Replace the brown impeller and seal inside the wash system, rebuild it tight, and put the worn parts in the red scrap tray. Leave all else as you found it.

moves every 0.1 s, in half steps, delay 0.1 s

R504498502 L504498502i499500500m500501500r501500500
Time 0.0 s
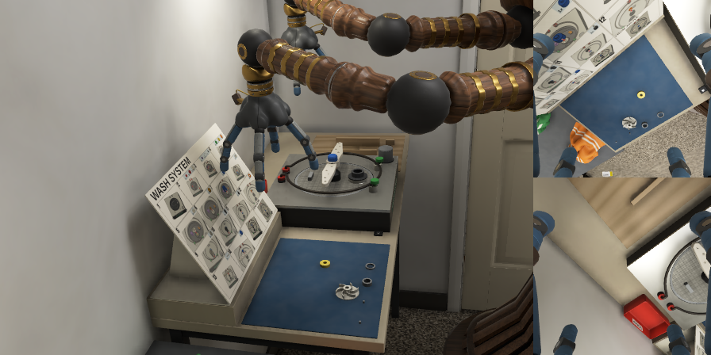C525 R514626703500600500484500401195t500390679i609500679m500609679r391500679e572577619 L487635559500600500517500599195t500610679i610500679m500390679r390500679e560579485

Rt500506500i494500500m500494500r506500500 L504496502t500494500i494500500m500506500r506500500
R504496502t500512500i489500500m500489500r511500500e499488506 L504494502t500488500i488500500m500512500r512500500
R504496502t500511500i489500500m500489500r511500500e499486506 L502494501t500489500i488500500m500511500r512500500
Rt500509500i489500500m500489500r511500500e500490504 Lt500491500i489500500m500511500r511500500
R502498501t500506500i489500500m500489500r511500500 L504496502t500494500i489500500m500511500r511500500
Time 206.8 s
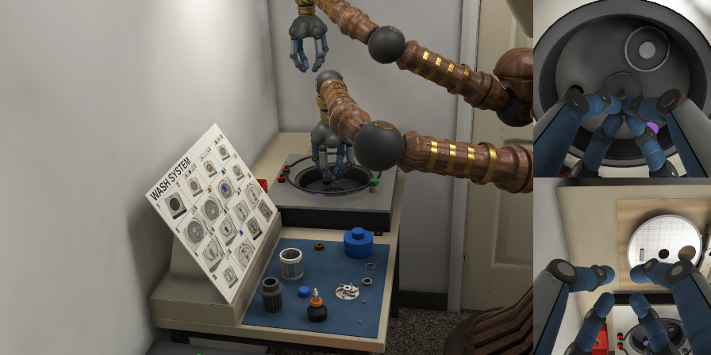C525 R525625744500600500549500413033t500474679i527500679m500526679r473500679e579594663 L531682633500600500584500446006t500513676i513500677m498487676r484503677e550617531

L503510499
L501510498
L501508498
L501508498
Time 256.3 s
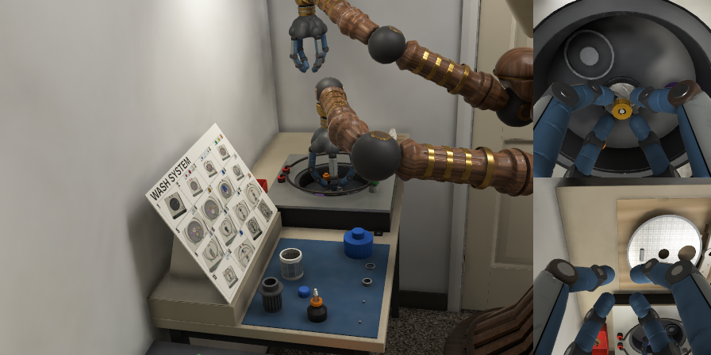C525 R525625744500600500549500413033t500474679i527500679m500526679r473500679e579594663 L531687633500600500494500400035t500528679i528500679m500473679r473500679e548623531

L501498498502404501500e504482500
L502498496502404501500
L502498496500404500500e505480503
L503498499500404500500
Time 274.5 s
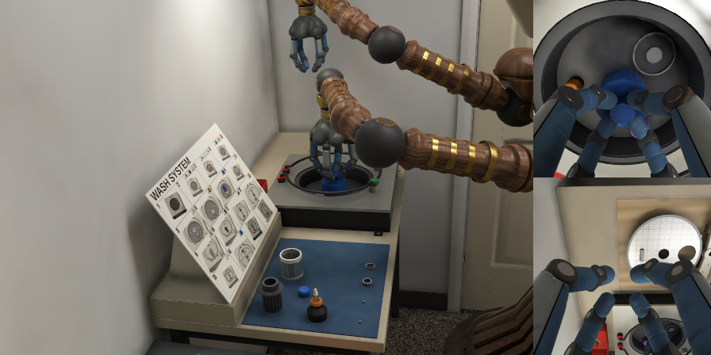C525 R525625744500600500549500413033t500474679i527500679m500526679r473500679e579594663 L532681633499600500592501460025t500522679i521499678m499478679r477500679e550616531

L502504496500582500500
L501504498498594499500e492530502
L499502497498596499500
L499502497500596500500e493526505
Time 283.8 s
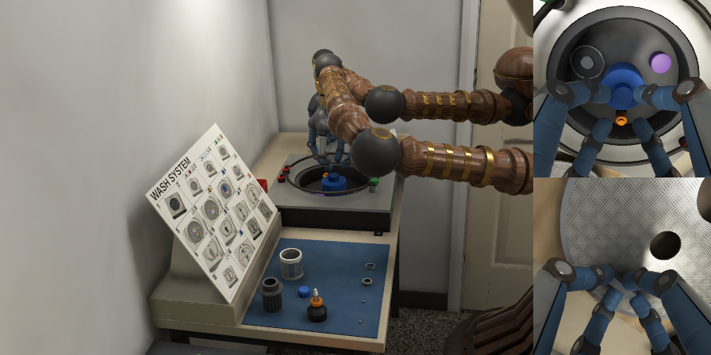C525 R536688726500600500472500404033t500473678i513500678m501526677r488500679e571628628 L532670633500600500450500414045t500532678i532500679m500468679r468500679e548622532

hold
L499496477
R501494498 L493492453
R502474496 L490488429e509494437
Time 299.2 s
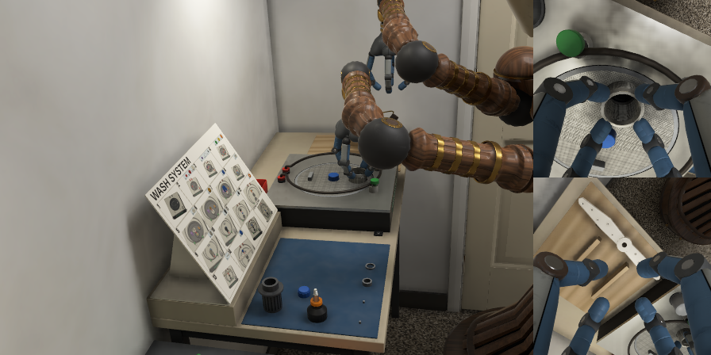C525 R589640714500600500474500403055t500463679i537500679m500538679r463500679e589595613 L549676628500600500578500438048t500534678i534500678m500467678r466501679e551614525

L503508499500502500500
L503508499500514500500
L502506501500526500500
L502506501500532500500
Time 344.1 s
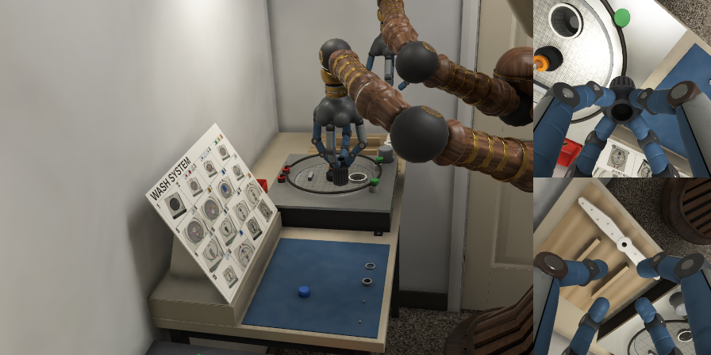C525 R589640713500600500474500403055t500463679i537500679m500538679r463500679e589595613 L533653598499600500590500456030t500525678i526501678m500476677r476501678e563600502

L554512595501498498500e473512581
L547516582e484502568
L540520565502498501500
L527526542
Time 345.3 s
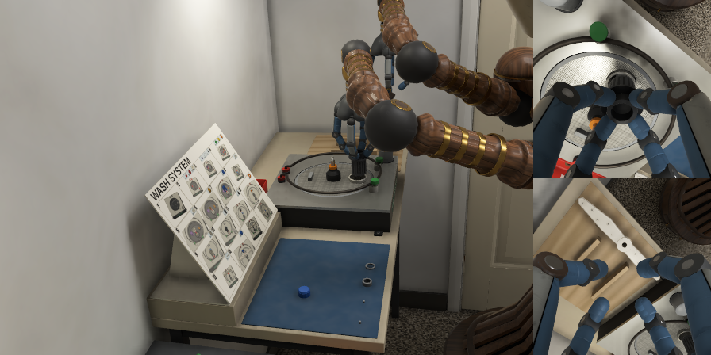C525 R589640714500600500474500403055t500463679i537500679m500538679r463500679e589596613 L550661628500600500591500458030t500525678i525501678m500476677r476501678e555604525

hold
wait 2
L501500498
L500504500
L500506500
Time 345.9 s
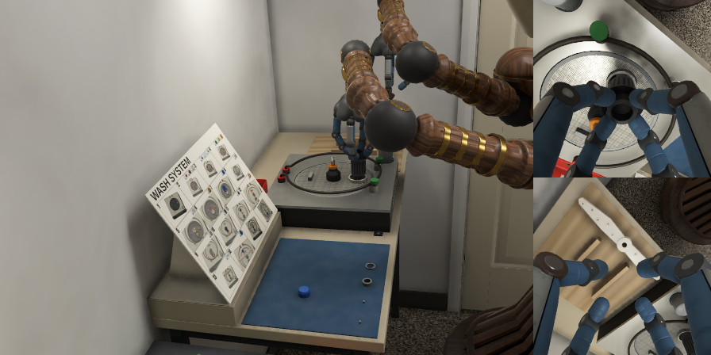C525 R589640714500600500474500403055t500463679i537500679m500538679r463500679e589596613 L549662628500600500591500458030t500525678i525501678m500476677r476501678e555604525

L502508501
L502510501
L503510499
L503510499
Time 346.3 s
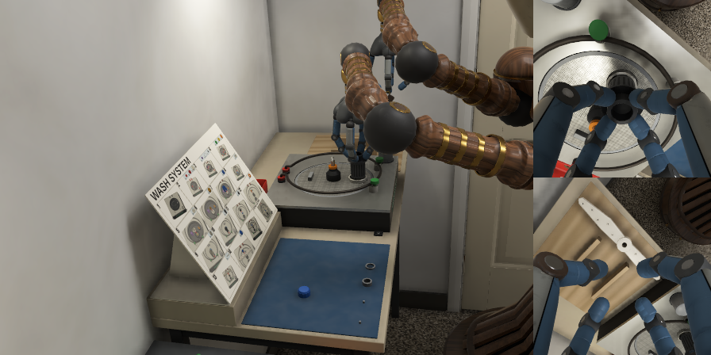C525 R589641714500600500474500403055t500463679i537500679m500538679r463500679e589596613 L549663628500600500591500458030t500525678i525501678m500476677r476501678e554606525

L501510498
L500508500
L502508501t500480489m500526485r529504482
L503510499e498502499
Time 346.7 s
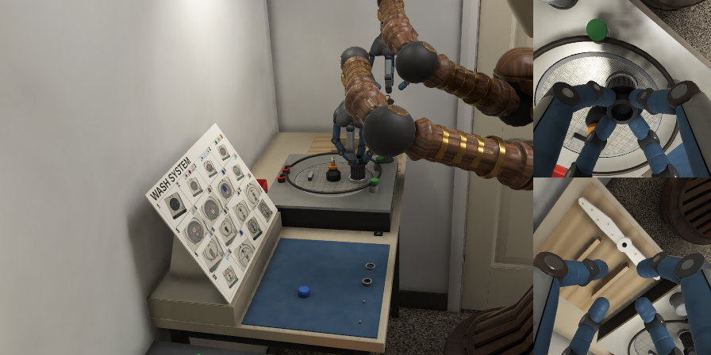C525 R589640714500600500474500403055t500463679i537500679m500538679r463500679e589596613 L549666628500600500591500458030t500525678i525501678m500476677r476501678e554607525

L503510499
L503508499
L502510501
L502510501
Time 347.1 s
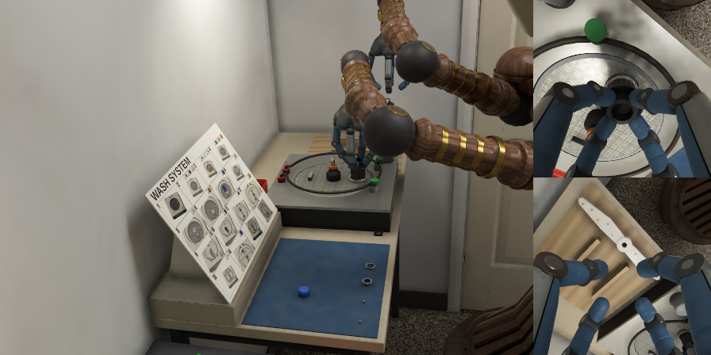C525 R589641714500600500474500403055t500463679i537500679m500538679r463500679e589595613 L549669628500600500591500458030t500526678i525501678m500476677r476501678e554607525

L503508499
L503508499
L503510499
L503510499
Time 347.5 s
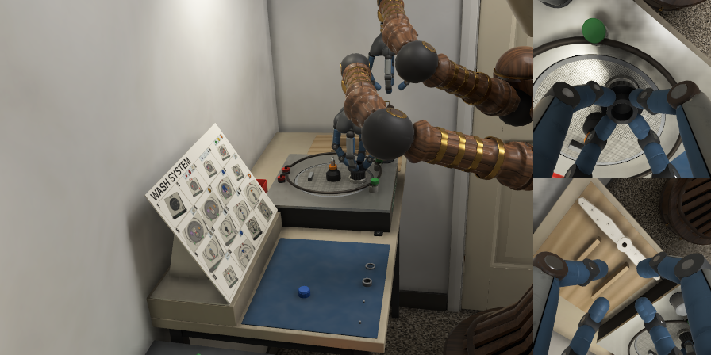C525 R589641714500600500474500403055t500463679i537500679m500538679r463500679e589595613 L549671628500600500591500458030t500526678i525501678m500476677r476501678e553609525

L502510501
L502510501
L503510499
L503508499
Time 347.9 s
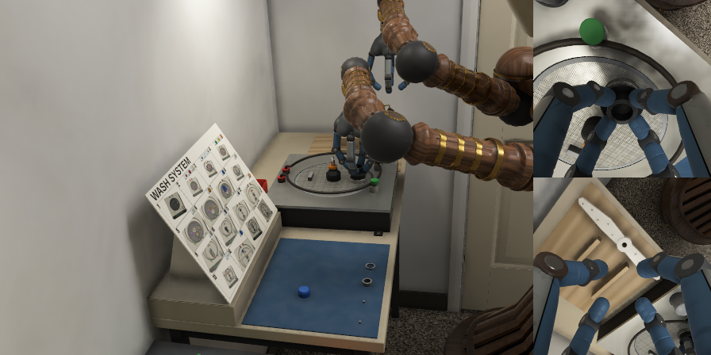C525 R589640714500600500474500403055t500463679i537500679m500538679r463500679e589595613 L549673628500600500591500458030t500526678i525501678m500476677r476501678e552610525

L502508501
L502508501
L503510499
L503508499
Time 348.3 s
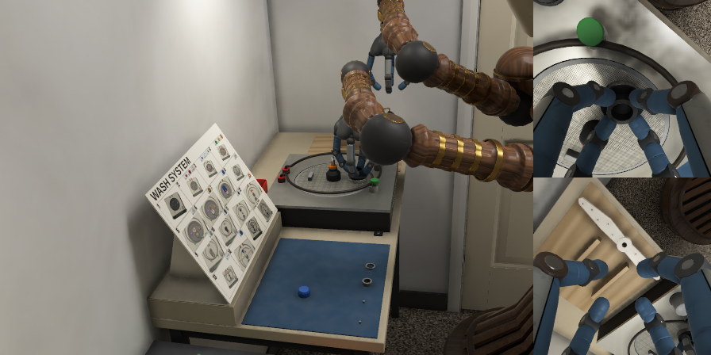C525 R589640714500600500474500403055t500463679i537500679m500538679r463500679e589595613 L549676628500600500591500458030t500526678i525501678m500476677r476501678e552611525

hold
hold
L503502499500512500500e499504502
L503502499500530500500
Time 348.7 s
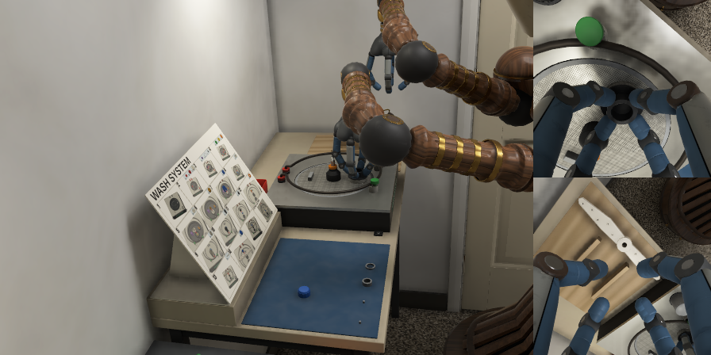C525 R589641714500600500474500403055t500463679i537500679m500538679r463500679e589595613 L549677628499600500591500458030t500525678i525501678m500476677r476501678e552612525

L503502499500558500500i470503481m500525486
L503502499500580500500e489532503
L503502499500590500500
L504502500500592500500e490534506
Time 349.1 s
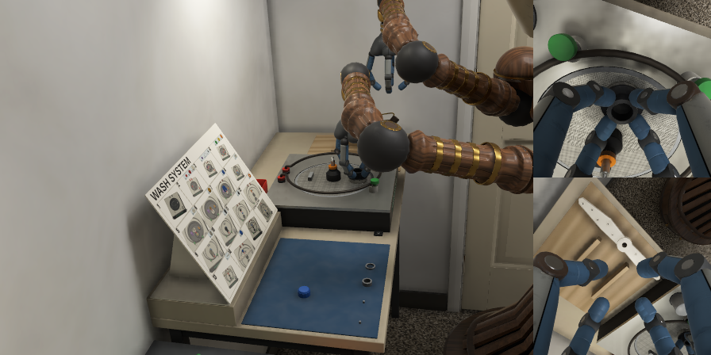C525 R589641714500600500474500403055t500463679i537500679m500538679r463500679e589595613 L549677628500600500573500432030t500525678i525501678m499476677r476501678e551616525

L503500499500592500500
L503500499500586500500e492530507
L504500497499554502500
hold
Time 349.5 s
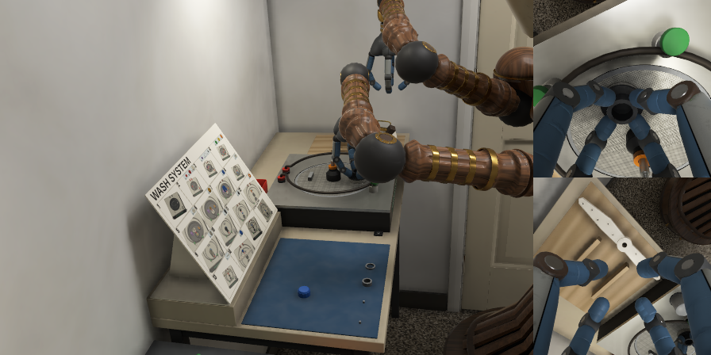C525 R589641714500600500474500403055t500463679i537500679m500538679r463500679e589596613 L549677628500600501505501400030t500525678i525501678m499476677r476501678e549622525

L503500499498502499500t500479488m501525486
hold
hold
Lt500485492i477503487m501519490r523502487
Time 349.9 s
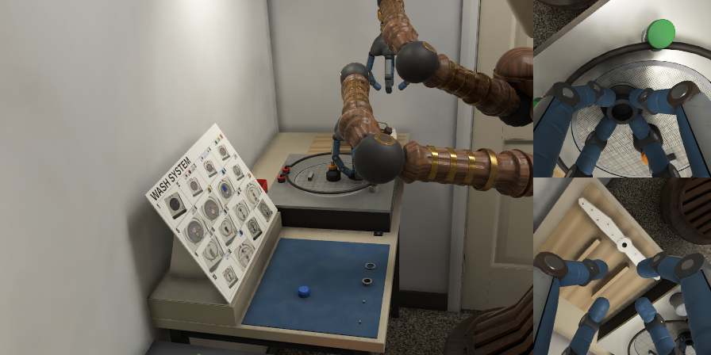C525 R589640714500600500474500403055t500463679i537500679m500538679r463500679e589596613 L549677629500600500497500400030t500525678i525501678m499476677r476501678e549623526

Lt500495497i492501496m500507497r508501496
Lt500501500i501500500m500499500r499500500
L504500497500500500500t500501500i501500500m500499500r499500500
Lt500501500i501500500m500498500r499500500
Lt500502500i502500500m500498500r498501500
Lt500503500i503501500m500498500r497501500
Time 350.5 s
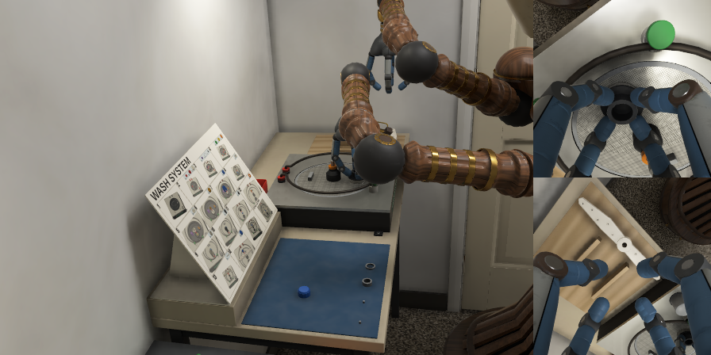C525 R589641714500600500474500403055t500463679i537500679m500538679r463500679e589596613 L549677628500600500497500400035t500528678i528500678m499473678r473500678e549623526

Lt500502500
hold
Li502500500r498501500
L502500501500496500500
L502500501500484500500
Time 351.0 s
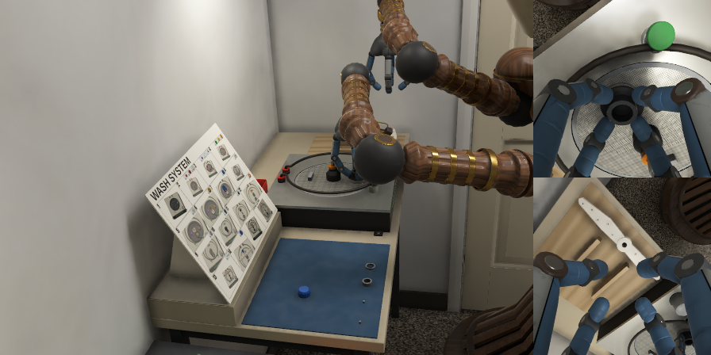C525 R589640714500600500474500403055t500463679i537500679m500538679r463500679e589596613 L549677628500600500497500400039t500530678i530501678m499471678r471501678e549623526

L500498500500466500500i499500500
L501498498500444500500i499500500m500499500r499501501e504484497
L503498499500426500500
L503498499500418500500e508474498
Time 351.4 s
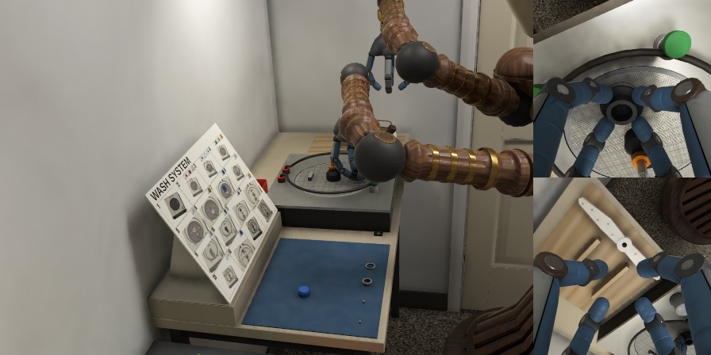C525 R589640714500600500474500403055t500463679i537500679m500538679r463500679e589595613 L549677628500600500523500403039t500530678i531501678m499471678r470501678e549621525

L503498499500418500500i500499500m500499500r499499500
L502496501500418500500
L502496501502424501500t500501500i501499500e508476498
L503498499502452501500m501498500r499499500
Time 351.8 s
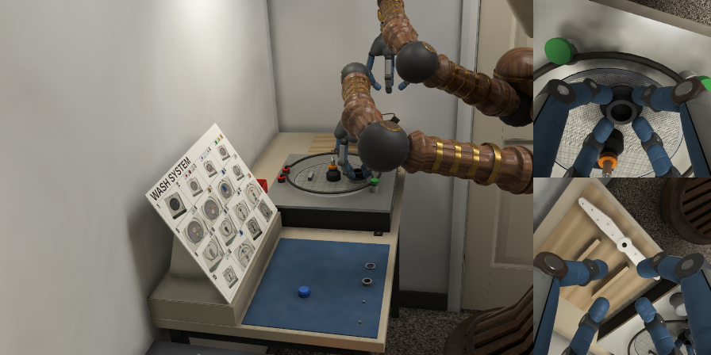C525 R589640714500600500474500403055t500463679i537500679m500538679r463500679e589596613 L549677628500600500570500429040t500530678i530501678m499470678r469501679e551615525

Lt500502501i502500501m501498501
hold
hold
Lt500495500i496500500m500504500r504500500
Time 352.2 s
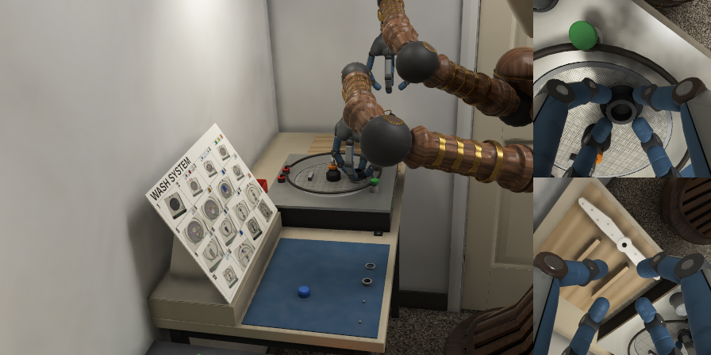C525 R589640714500600500474500403055t500463679i537500679m500538679r463500679e589596613 L549677628500600500588500452044t500532679i532500679m500468679r468500679e552612524

L502498501i495500500
Lt500495500m500505500r504500500
Lt500495500i495500500m500505500r505500500
Lt500495500i495500500m500505500
